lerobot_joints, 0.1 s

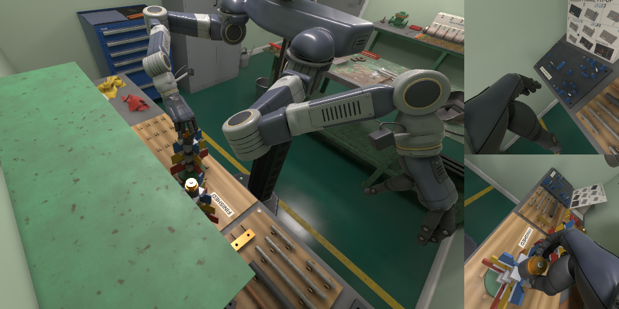R joints 25 90 -97 93 114 -54 -43, 399 39 261, 0 -1 -100, -21 98 0, 38, tips 15 20 124, 24 73 125, 6 74 126, -10 40 66, -21 39 60. L joints 28 86 57 105 -72 -93 -35, 179 619 423, 0 0 -100, 2 -100 0, 96, tips 15 12 123, 21 -106 124, 4 -106 125, -13 -107 122, -28 -104 102. Torso joints 731. Base. Camera 584 617 791, -38 -56 -74, -87 50 7
{"right_j1.pos": 24.6, "right_j2.pos": 90.1, "right_j3.pos": -96.6, "right_j4.pos": 93.1, "right_j5.pos": 113.9, "right_j6.pos": -54.1, "right_j7.pos": -42.9, "right_grip.pos": 40, "right_thumb_x.pos": 14.9, "right_thumb_y.pos": 20.1, "right_thumb_z.pos": 124.2, "right_index_x.pos": 24.3, "right_index_y.pos": 72.9, "right_index_z.pos": 125.4, "right_middle_x.pos": 6.4, "right_middle_y.pos": 74.0, "right_middle_z.pos": 125.7, "right_ring_x.pos": -9.9, "right_ring_y.pos": 40.4, "right_ring_z.pos": 66.0, "right_little_x.pos": -21.1, "right_little_y.pos": 38.7, "right_little_z.pos": 59.9, "left_j1.pos": 27.8, "left_j2.pos": 86.3, "left_j3.pos": 57.2, "left_j4.pos": 105.0, "left_j5.pos": -71.5, "left_j6.pos": -93.2, "left_j7.pos": -34.5, "left_grip.pos": 100, "left_thumb_x.pos": 15.1, "left_thumb_y.pos": 12.0, "left_thumb_z.pos": 123.1, "left_index_x.pos": 21.1, "left_index_y.pos": -105.7, "left_index_z.pos": 124.2, "left_middle_x.pos": 4.0, "left_middle_y.pos": -106.2, "left_middle_z.pos": 125.3, "left_ring_x.pos": -12.5, "left_ring_y.pos": -106.9, "left_ring_z.pos": 121.5, "left_little_x.pos": -28.1, "left_little_y.pos": -104.4, "left_little_z.pos": 102.2, "t1.pos": 730.7, "forward.pos": 0.0, "left.pos": 0.0, "turn_left.pos": 0.0}

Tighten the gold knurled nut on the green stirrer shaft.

{"right_j1.pos": 17.5, "right_j2.pos": 86.4, "right_j3.pos": -92.5, "right_j4.pos": 80.9, "right_j5.pos": 121.0, "right_j6.pos": -72.0, "right_j7.pos": -69.8, "right_grip.pos": 40, "right_thumb_x.pos": 15.0, "right_thumb_y.pos": 20.2, "right_thumb_z.pos": 124.2, "right_index_x.pos": 24.2, "right_index_y.pos": 72.9, "right_index_z.pos": 125.4, "right_middle_x.pos": 6.5, "right_middle_y.pos": 73.9, "right_middle_z.pos": 125.7, "right_ring_x.pos": -10.0, "right_ring_y.pos": 40.5, "right_ring_z.pos": 66.2, "right_little_x.pos": -20.8, "right_little_y.pos": 39.1, "right_little_z.pos": 59.4, "left_j1.pos": 27.9, "left_j2.pos": 86.2, "left_j3.pos": 57.3, "left_j4.pos": 105.0, "left_j5.pos": -71.4, "left_j6.pos": -93.1, "left_j7.pos": -34.5, "left_grip.pos": 100, "left_thumb_x.pos": 15.1, "left_thumb_y.pos": 12.0, "left_thumb_z.pos": 123.1, "left_index_x.pos": 21.1, "left_index_y.pos": -105.6, "left_index_z.pos": 124.2, "left_middle_x.pos": 4.0, "left_middle_y.pos": -106.2, "left_middle_z.pos": 125.3, "left_ring_x.pos": -12.5, "left_ring_y.pos": -106.9, "left_ring_z.pos": 121.5, "left_little_x.pos": -28.1, "left_little_y.pos": -104.4, "left_little_z.pos": 102.2, "t1.pos": 731.1, "forward.pos": 0.1, "left.pos": 0.1, "turn_left.pos": 0.0}
